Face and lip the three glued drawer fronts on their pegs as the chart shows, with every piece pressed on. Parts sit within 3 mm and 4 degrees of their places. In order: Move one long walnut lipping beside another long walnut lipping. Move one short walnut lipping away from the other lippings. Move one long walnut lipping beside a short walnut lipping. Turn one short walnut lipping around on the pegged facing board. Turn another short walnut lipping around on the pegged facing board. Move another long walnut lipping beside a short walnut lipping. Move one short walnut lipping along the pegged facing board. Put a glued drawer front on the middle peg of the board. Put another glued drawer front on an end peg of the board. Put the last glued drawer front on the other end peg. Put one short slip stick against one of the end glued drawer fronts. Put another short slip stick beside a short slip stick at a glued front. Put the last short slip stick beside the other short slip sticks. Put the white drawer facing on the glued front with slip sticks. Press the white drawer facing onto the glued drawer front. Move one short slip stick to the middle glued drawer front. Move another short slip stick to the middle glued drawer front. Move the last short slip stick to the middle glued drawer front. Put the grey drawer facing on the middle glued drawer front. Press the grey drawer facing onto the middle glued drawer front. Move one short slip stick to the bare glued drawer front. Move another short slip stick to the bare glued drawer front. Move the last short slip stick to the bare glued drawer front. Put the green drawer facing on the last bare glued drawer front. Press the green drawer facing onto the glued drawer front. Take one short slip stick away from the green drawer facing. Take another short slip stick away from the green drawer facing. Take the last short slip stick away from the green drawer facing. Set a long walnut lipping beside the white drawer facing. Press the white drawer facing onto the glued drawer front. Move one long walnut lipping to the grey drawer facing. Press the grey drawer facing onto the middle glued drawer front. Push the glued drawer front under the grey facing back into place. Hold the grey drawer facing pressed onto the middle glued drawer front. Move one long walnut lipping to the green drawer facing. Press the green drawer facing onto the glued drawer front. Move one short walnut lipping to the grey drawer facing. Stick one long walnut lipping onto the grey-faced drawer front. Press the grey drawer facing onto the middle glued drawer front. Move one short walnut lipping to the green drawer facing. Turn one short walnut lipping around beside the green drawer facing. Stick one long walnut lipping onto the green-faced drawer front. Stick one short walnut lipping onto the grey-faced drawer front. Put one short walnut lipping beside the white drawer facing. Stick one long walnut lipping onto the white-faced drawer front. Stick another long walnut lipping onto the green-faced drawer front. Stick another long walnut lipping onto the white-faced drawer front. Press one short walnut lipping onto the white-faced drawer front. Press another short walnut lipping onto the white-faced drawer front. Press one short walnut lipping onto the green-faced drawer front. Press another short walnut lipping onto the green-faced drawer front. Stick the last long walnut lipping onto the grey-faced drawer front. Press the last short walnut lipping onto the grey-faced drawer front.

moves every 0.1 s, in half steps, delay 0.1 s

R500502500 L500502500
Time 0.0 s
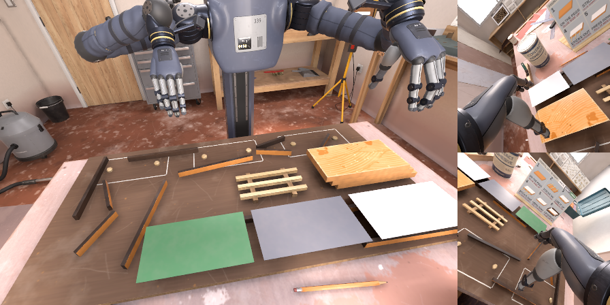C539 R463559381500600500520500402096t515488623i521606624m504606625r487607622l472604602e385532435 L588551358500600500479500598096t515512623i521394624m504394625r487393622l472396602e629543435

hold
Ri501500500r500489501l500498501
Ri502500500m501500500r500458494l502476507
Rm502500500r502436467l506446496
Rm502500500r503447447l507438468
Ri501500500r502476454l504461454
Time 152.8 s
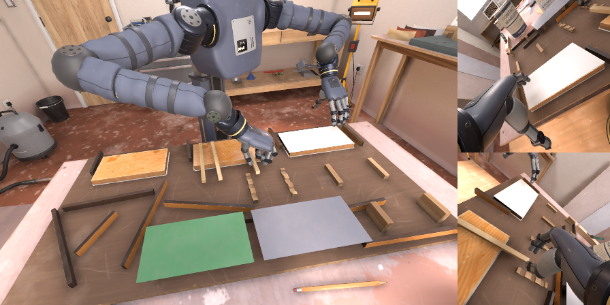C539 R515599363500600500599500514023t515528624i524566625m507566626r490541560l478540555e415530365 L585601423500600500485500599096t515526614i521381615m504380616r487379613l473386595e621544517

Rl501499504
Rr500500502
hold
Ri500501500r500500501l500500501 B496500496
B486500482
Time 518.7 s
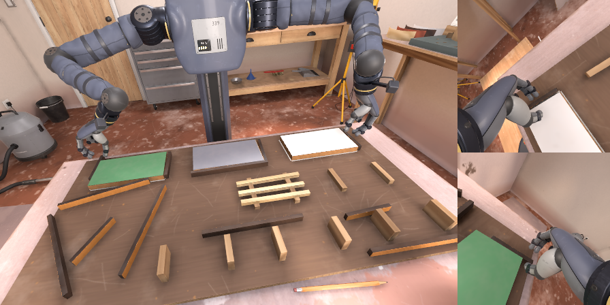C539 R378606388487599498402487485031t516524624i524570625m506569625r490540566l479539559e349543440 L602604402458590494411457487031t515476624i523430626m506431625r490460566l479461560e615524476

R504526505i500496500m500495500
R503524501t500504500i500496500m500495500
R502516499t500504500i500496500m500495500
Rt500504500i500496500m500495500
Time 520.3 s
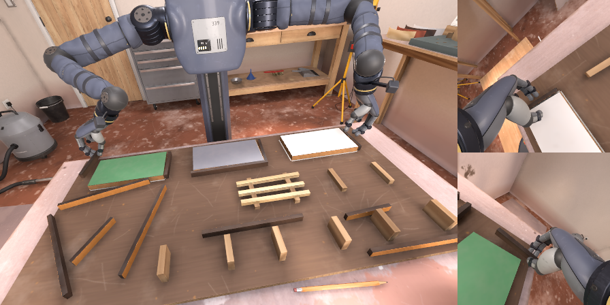C539 R377604388486599497402486484005t515537623i523558625m505556625r490540561l479539555e348543441 L602604402458590494411457487031t515476624i523430626m506431625r490460566l479461560e615524476

R506480486500468500500
R506488484500464500500r500501497l500501498
R506492484500462500500
R506494484500462500500
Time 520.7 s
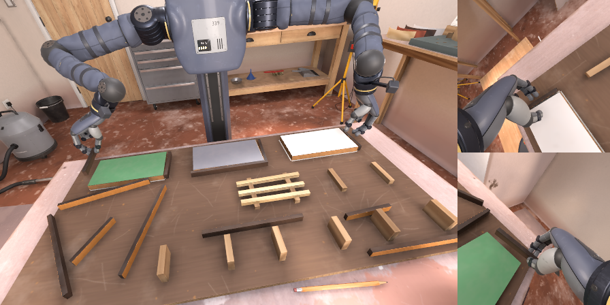C539 R379600384487599494409486461005t515537623i523558625m506556625r490541558l479540553e346539444 L602604402458590494411457487031t515476624i523430626m506431625r490460566l479461560e615524476

R506498484500462500500t501518493r500501499l500501499
R507500483499462498500
R507502483499464498500
R506502484500464500500r499501499l500501499
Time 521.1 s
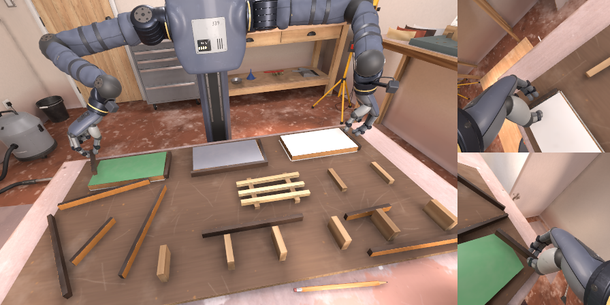C539 R380599381489599491424486437005t515537623i523558625m506556625r490542557l478541552e344534449 L602604402458590494411457487031t515476624i523430626m506431625r490460566l479461560e615524476

R506502484498462501500
R506504484497462499500
R505504482499462498500
R505504482500464500500
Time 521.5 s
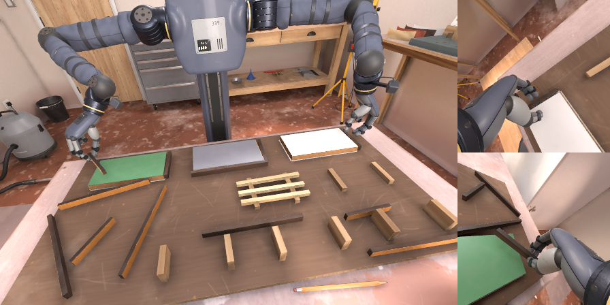C539 R381599377492599488445486418005t515537623i523558625m506556625r489542556l478542551e342530454 L602604402458590494411457487031t515476624i523430626m506431625r490460566l479461560e615524476

R506502484500464500500
R506502484500462500500
R505502482499462498500
R506504481499464498500
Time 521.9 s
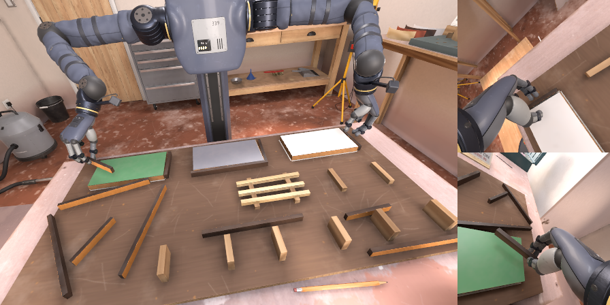C539 R383599373496599487470486405005t515537623i523558625m506556625r489542556l478542551e341526458 L602604402458590494411457487031t515476624i523430626m506431625r490460566l479461560e615524476

R507504483500464500500
R506504484500462500500
R503504483499462498500
R502504486499464498500
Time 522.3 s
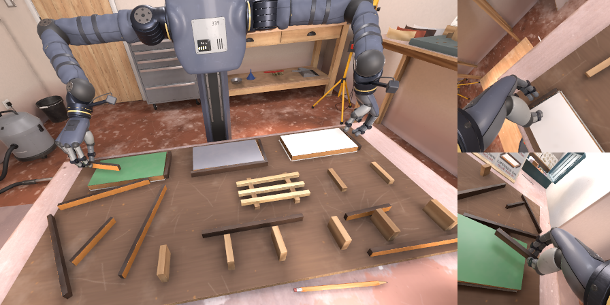C539 R384600369501599486502486401005t515537623i523558625m506556625r489542556l478542551e341524460 L602604402458590494411457487031t515476624i523430626m506431625r490460566l479461560e615524476

R500504487500464500500
R498504487500462500500
R497504490500462500500
R494504492498464501500
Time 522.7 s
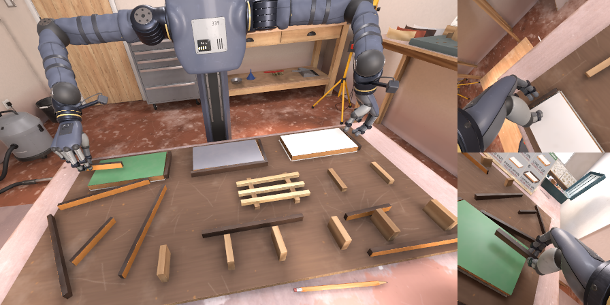C539 R384600367504599487526487404005t515537623i523558625m506556625r489542556l478542551e341524460 L602604402458590494411457487031t515476624i523430626m506431625r490460566l479461560e615524476

R494502492498464501500
R495504494500466500500t500517494r500501500
R495504494500464500500
R494502492500462500500
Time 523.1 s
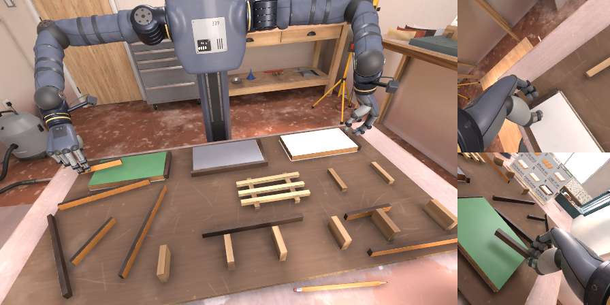C539 R382601365507599488549486414005t514537624i523558625m506556625r490543556l478542551e341525459 L602604402458590494411457487031t515476624i523430626m506431625r490460566l479461560e615524476

R494502492499462498500
R494504492499462498500
R494504492500462500500
R496502491500462500500
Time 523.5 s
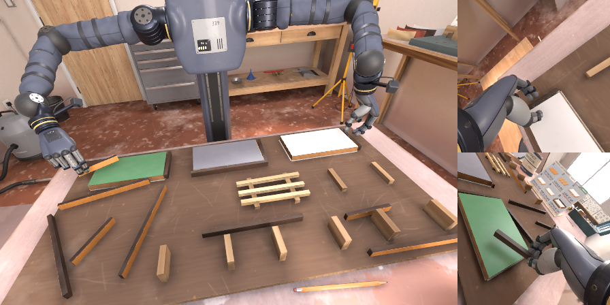C539 R381601363511599491574486434005t514537624i523557625m506556625r490543556l478542551e342530454 L602604402458590494411457487031t515476624i523430626m506431625r490460566l479461560e615524476

R494502492500462500500
R492504493500462500500
R494504492500462500500e514522464
R494504492501462502500e517520461
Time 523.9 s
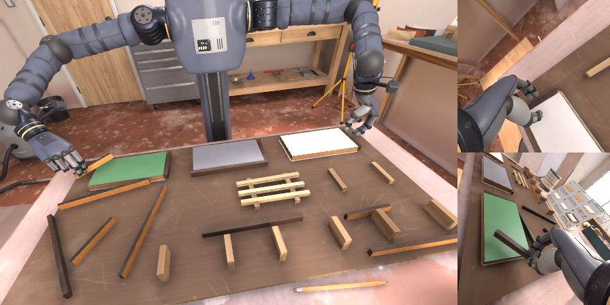C539 R379601362513599494588485455005t514537624i522557625m506556625r490543556l478542551e344535449 L602604402458590494411457487031t515476624i523430626m506431625r490460566l479461560e615524476

R494502492501462502500e519518457
R494504492500462500500e523520456
R494504492500464500500
R494506492501464502500
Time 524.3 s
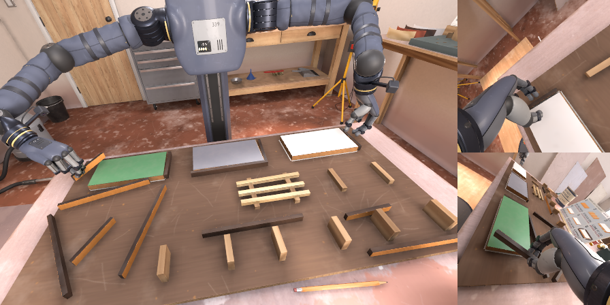C539 R378602360514599498598485485005t514537624i522557625m506556625r490543556l478542551e350541437 L602604402458590494411457487031t515476624i523430626m506431625r490460566l479461560e615525477

R493504490501464502500
R493504490501464502500
R496516493500470500500
R498534496500482500500
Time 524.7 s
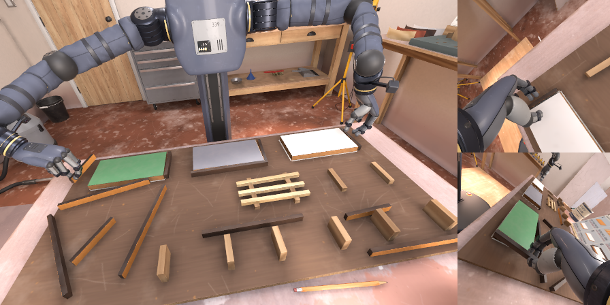C539 R376602358514599501599486508005t514537624i522557625m506556625r490543556l478542551e356544428 L602604402458590494411457487031t515476624i523430626m506431625r490460566l479461560e615525477

R499542498501492502500
R500542500
R500530500
hold
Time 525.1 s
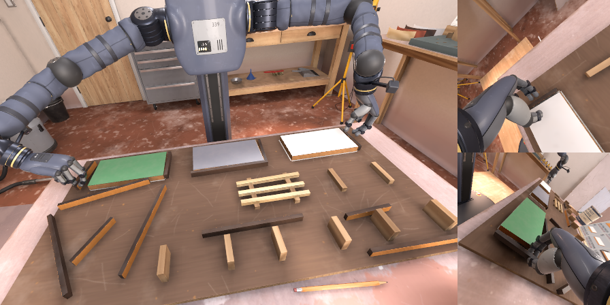C539 R376611358514599502598486514005t514537624i522557625m506556625r490543556l478542551e360548423 L602604402458590494411457487031t515476624i523430626m506431625r490460566l479461560e615525477

hold
R500502500
hold
Rt501511496i500495498m500494497
Rt500503499i500499499m500499499
Rt500499500i500501500m500501500
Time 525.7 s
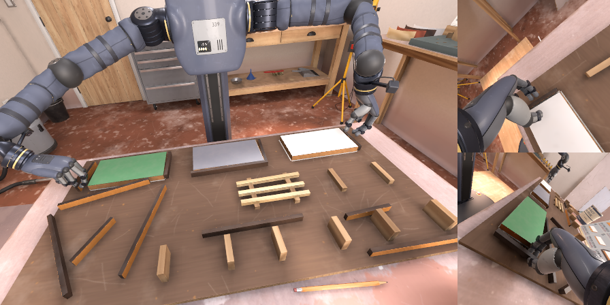C539 R376611358514599502598486514005t514537624i523557625m506556625r490543556l478542551e361548423 L602604402458590494411457487031t515476624i523430626m506431625r490460566l479461560e615525477

Rt500498500i499503500m500502500
Rt500497500i500504500m500503500
Rt500495500i500505500m500507500r500500501l500500501
Rt500490500i501509501m500512500r500498503l501498503
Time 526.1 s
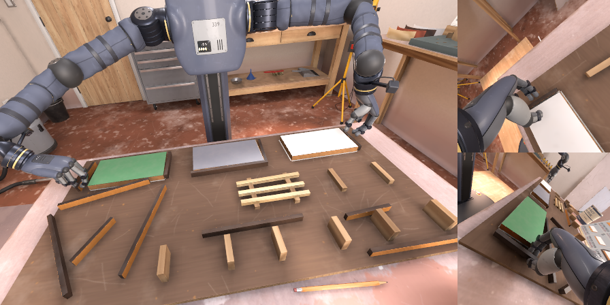C539 R376611358514599502598486514012t514533624i522561625m506559625r490543556l478542551e361548423 L602604402458590494411457487031t515476624i523430626m506431625r490460566l479461560e615525477

Rt501491500m500510500r501497504l501497504
Rr500500504l500499503
Rm500505501r500499503l500500502
R499502498i500501500l500500502
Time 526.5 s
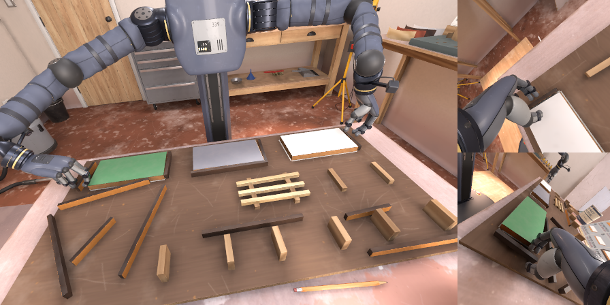C539 R376611358514599502598486514029t515524624i523569625m506567624r490541560l478540555e361548423 L602604402458590494411457487031t515476624i523430626m506431625r490460566l479461560e615525477

R495500498500500496500m501504502r500500502
R490498498501500493500r500500502l500500502
R490494498503500488500r500500502l501500502
R496492500504500485500m500499500r500500502
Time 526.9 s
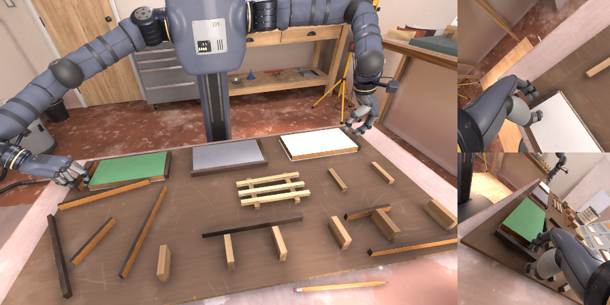C539 R375611358517599502598483514032t515524624i523570625m507571626r490541563l478540557e362549422 L602604402458590494411457487031t515476624i523430626m506431625r490460566l479461560e615525477

R500498509502500486500m499498499r500500502l501500502
R501502515502500486500r500500502
R499502521501500488500l500500501
R501502520501500488500
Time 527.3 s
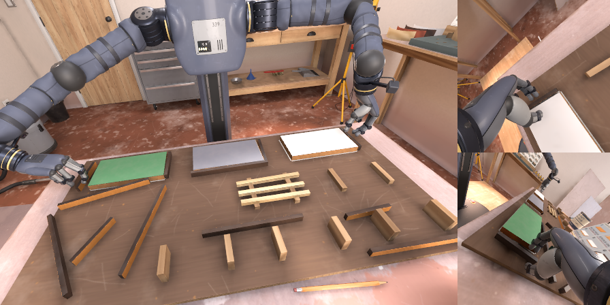C539 R374609360528596504595472513031t515524624i523570625m506570625r490541565l479540559e364550420 L602604402458590494411457487031t515476624i523430626m506431625r490460566l479461560e615525477

R500506522503500488500
R500506522503500488500
R500504522501500488500
R501504520502500490500
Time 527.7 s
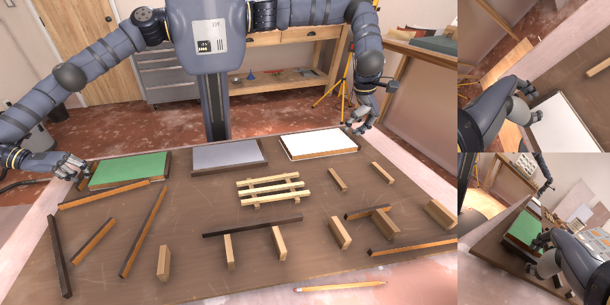C539 R375610365536593505592463513031t515524624i523570625m506570625r490541566l478540559e362552424 L602604402458590494411457487031t515476624i523430626m506431625r490460566l479461560e615525477

R505504515502500490500
R511504513501498493500
R517504507
R521504506
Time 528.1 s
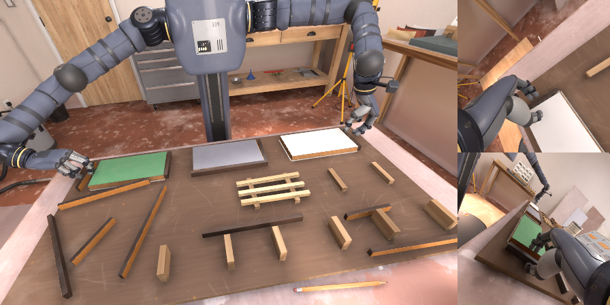C539 R377610369543590506589457513031t515524624i523570625m506570625r490541566l478540559e360554427 L602604402458590494411457487031t515476624i523430626m506431625r490460566l479461560e615525477

R522502505e486490516
R520502504t500500501e488490512
R512502501e493494508
R504504500
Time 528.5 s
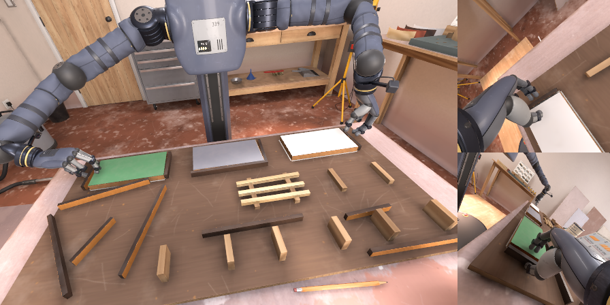C539 R380610369543590506589457513031t515524624i523570625m506570625r490541566l478540559e358552429 L602604402458590494411457487031t515476624i523430626m506431625r490460566l479461560e615524477

hold
hold
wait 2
Rt501499500e503512505
Re504522509
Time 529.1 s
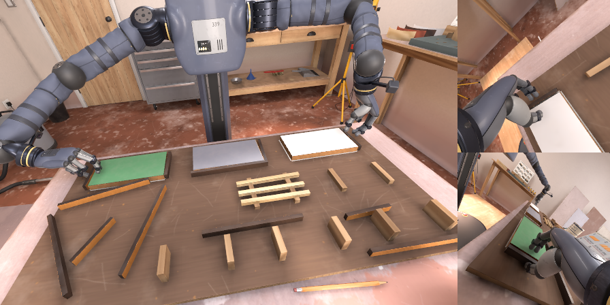C539 R381610370543590506589457513030t515525625i523570625m506570625r490541566l478540559e358552430 L602604402458590494411457487031t515476624i523430626m506431625r490460566l479461560e615525477

Re506522508
Rt501498500e507520505
Re507520505
Re507520505
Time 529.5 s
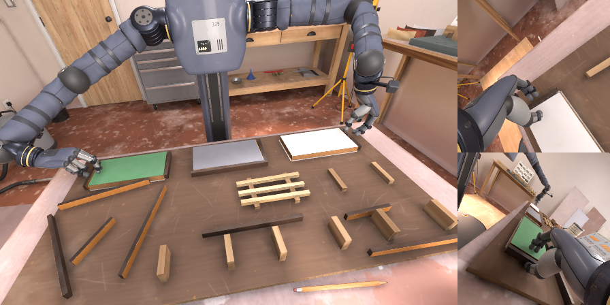C539 R381610370543590506589457513030t515525624i523570625m506570625r490541566l478540559e359557431 L602604402458590494411457487031t515476624i523430626m506431625r490460566l479461560e615525477

Rt500498500e511522504
Re512522503
Rt500498500e512520503
R500494500 L497500499500504500500
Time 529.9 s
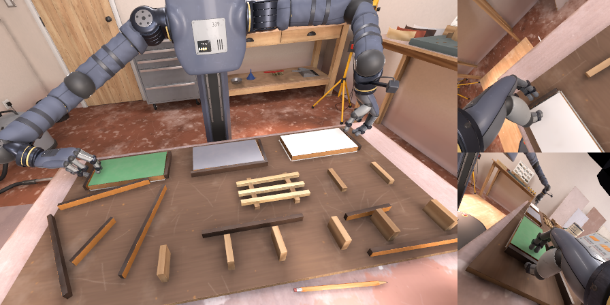C539 R381610370543590506589457513031t515524624i523570625m506570625r490541566l478540559e362562431 L602604402458590494411457487031t515476624i523430626m506431625r490460566l479461560e615525477

R495482498 L492496497500512500500
R495474498500500504500 L484490494500520500500
R499476498498500514500t500501500 L479488493500526500500
R503486501497500521500 L477488493500528500500e497490495
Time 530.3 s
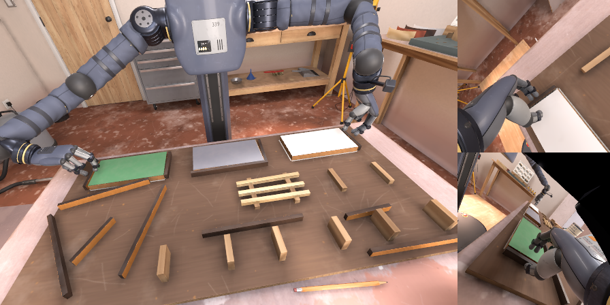C539 R380607369541591506590458513032t515523624i523570625m506570625r490541566l478540559e361563432 L600603402457590498410457494031t515476624i523430626m506431625r490460566l479461560e615524476

R504494500496500524500 L477488493500530500500e499486498
R504500500496502524500 L479490494500526500500
R507500501496504524500 L484494494501520502500
R516496501498512519500 L489498496501512502500
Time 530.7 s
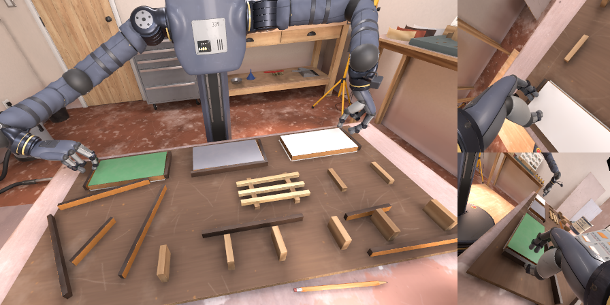C539 R380605369525597504596475514031t515524624i523570625m506570625r490541566l478540559e357560437 L595600401458591507410458513031t515476624i523430626m506431625r490460566l479461560e615523475

R529490504498522510500
R536488505500530504500
R538488506500536500500
R541490507499536498500
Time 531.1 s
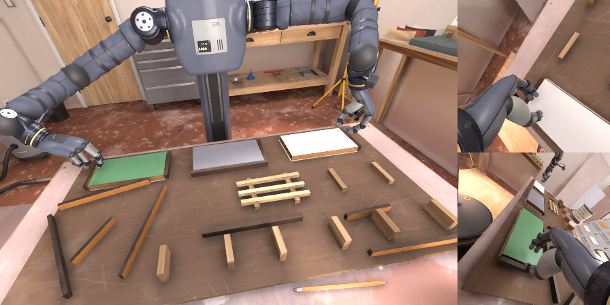C539 R385603370515599500599485499031t515524624i523570625m506570625r490541566l478540559e352557444 L594599400458590509412457518031t515476624i523430626m506431625r490460566l479461560e615522475

R541492507499536498500
R540494505500536500500
R540496505500536500500
R538496506499534498500
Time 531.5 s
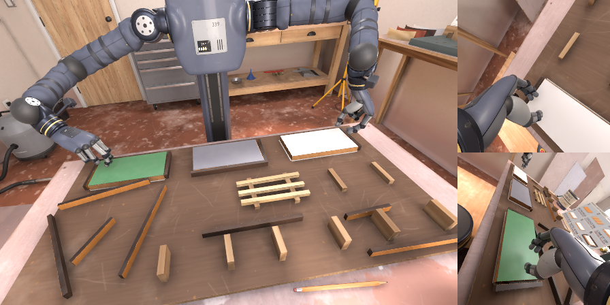C539 R394601371515599496595485472031t515524624i523570625m506570625r490541566l478540559e347552453 L594599400458590509412457518031t515476624i523430626m506431625r490460566l479461560e615522475

R538498506499534498500
R529500506497526495500
R517500503492516488500e492482520
R507502501490508485500
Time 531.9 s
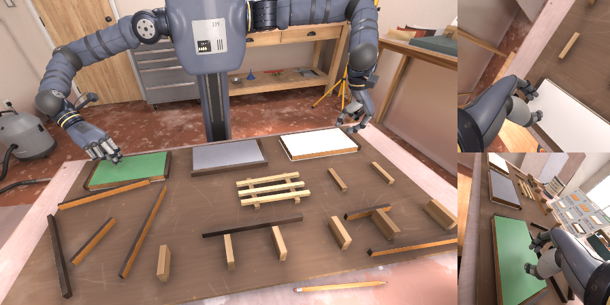C539 R402600372515599492585483451031t515524624i523570625m506570625r490541566l478540559e343544458 L594599400458590509412457518031t515476624i523430626m506431625r490460566l479461560e615522475

R501504502489502483500
R498504501489500483500
R498504501489500483500
R498504501489500483500
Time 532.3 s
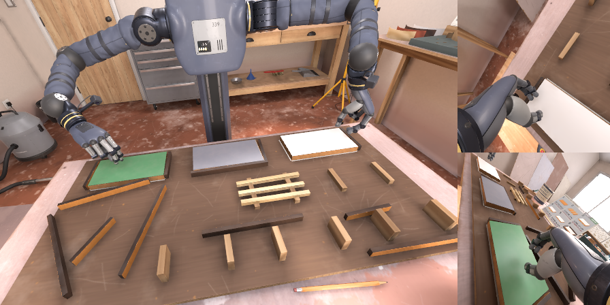C539 R403600373526595484581469450031t515524624i523570625m506570625r490541566l478540559e343548463 L594599400458590509412457518031t515476624i523430626m506431625r490460566l479461560e615523475

R498504501490500485500
R498504501495498489500
hold
R500502500500500500500
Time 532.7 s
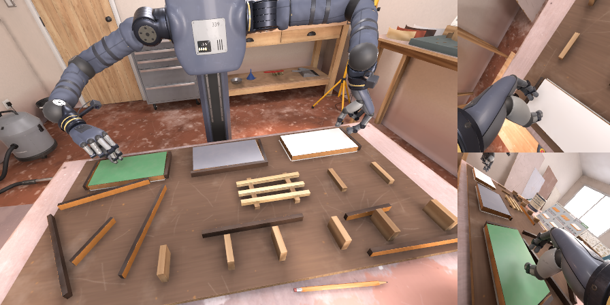C539 R403600373537590478577457452031t515524624i523570625m506570625r490541566l478540559e346557468 L594599400458590509412457518031t515476624i523430626m506431625r490460566l479461560e615523475

R502502499
hold
B500500496
B499500486
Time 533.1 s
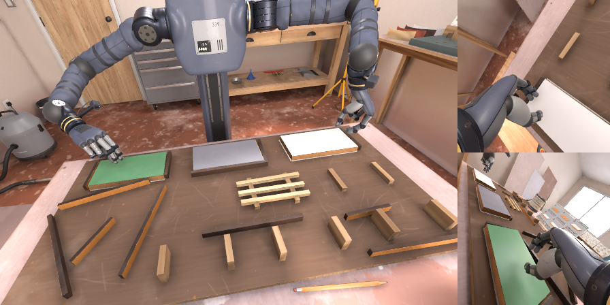C539 R403600373537590478577457452031t515524624i523570625m506570625r490541566l478540559e346557468 L594599400458590509412457518031t515476624i523430626m506431625r490460566l479461560e615523475

B498500471
R498502501 B498500457
R496502502 L497502499 B497500445
L496502497 B496500437
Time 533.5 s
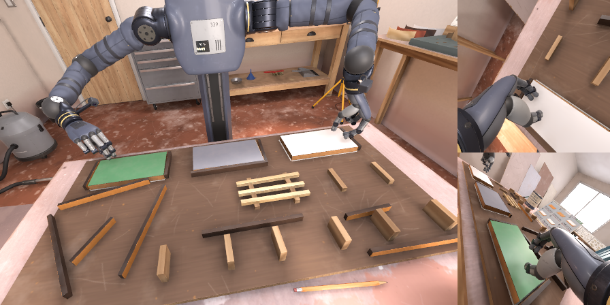C539 R393600379535590475573457446031t515524624i523570625m506570625r490541566l478540559e344557478 L586599392459590512413457525031t515476624i523430626m506431625r490460566l479461560e613523465

R498502501 L499502498500502500500 B495500430
L500502500 B495500426
R501502502 B495500426
B496500428
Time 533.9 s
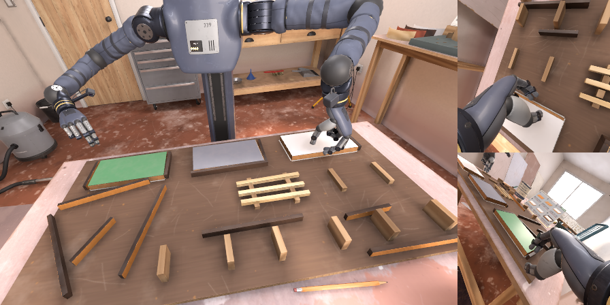C539 R370600401529590468560457433031t515524624i523570625m506570625r490541566l478540559e343557508 L561599374462590521420457542031t515476624i523430626m506431625r490460566l479461560e603523439

B496500433
B496500442
R502502499 B497500455
B498500466
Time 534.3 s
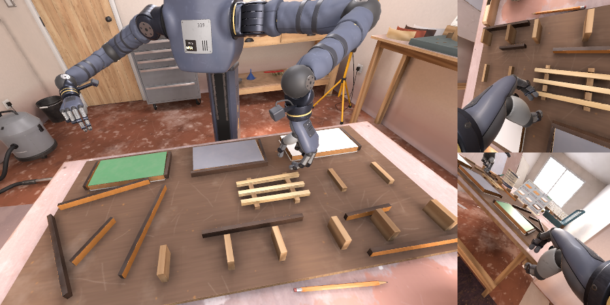C539 R352600426522590463545457422031t515524624i523570625m506570625r490541566l478540559e347557536 L534599361467590528431457558031t515476624i523430626m506431625r490460566l479461560e588523416

L504504498 B499500479
R501502497
R501502497 L504502500498498501500
hold
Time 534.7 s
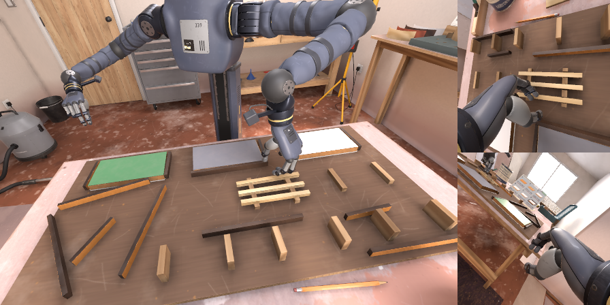C539 R347600435520590462540457419031t515524624i523570625m506570625r490541566l478540559e350557546 L524600357469590530435457562031t515476624i523430626m506431625r490460566l479461560e582523409

L501502502500500500500
hold
hold
hold
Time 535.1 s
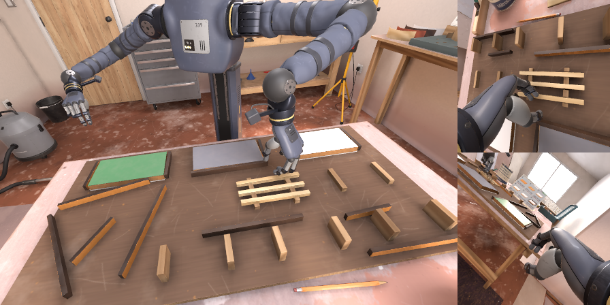C539 R348600435520590462540457419031t515524624i523570625m506570625r490541566l478540559e350557545 L525600358469590530434457562031t515476624i523430626m506431625r490460566l479461560e582523410

R500478500
R500452500
R500430500
R502420499
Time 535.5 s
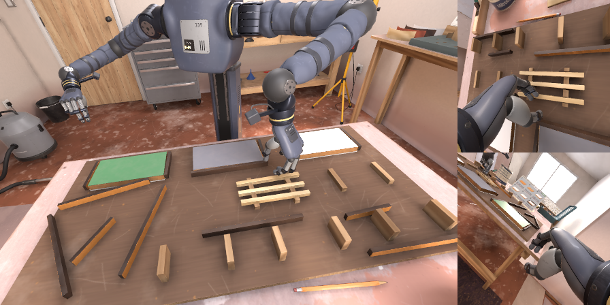C539 R347594435519590462540457419031t515524624i523570625m506570625r490541566l478540559e349554546 L525600358469590530434457562031t515476624i523430626m506431625r490460566l479461560e582523410

R502428499e489462505
R500448500
R500474500
hold
